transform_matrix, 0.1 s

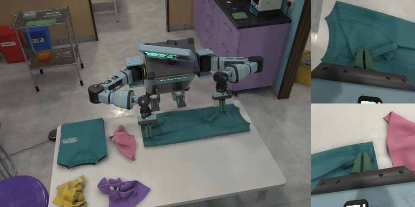R 553 -224 848, 56 0 -83, -1 -100 0, 5. L 446 267 869, 43 1 -90, 0 -100 -1, 4. Base. Camera 1802 -327 2172, -75 9 -65, 16 99 -5
right matrix: 0.827 -0.008 0.563 0.553 -0.008 -1.000 -0.003 -0.224 0.563 -0.002 -0.827 0.848; gripper: 0.005
left matrix: 0.905 0.003 0.426 0.446 0.000 -1.000 0.008 0.267 0.426 -0.007 -0.905 0.869; gripper: 0.004
base: 0.000 0.000 0.000

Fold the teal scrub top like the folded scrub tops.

right matrix: 0.822 -0.008 0.570 0.549 -0.007 -1.000 -0.003 -0.224 0.570 -0.001 -0.822 0.843; gripper: 0.007
left matrix: 0.909 0.003 0.417 0.433 0.003 -1.000 0.001 0.268 0.417 0.000 -0.909 0.855; gripper: 0.007
